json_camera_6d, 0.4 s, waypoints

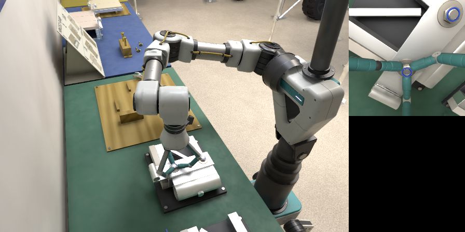R 1 182 810, 0 75 66, 43 60 -67, 14, tips 0 -13 166, 11 6 166, -12 7 167. Base. Camera 730, 0 -75 -66
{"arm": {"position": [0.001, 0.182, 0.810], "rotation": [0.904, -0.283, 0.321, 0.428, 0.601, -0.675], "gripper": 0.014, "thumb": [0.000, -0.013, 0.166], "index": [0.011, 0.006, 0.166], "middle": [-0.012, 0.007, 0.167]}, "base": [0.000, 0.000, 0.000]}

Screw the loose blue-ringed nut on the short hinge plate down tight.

{"arm": {"position": [0.001, 0.181, 0.809], "rotation": [0.917, -0.264, 0.299, 0.399, 0.610, -0.685], "gripper": 0.000, "thumb": [0.000, -0.007, 0.163], "index": [0.004, 0.002, 0.163], "middle": [-0.006, 0.003, 0.163]}, "base": [0.000, 0.000, 0.000]}
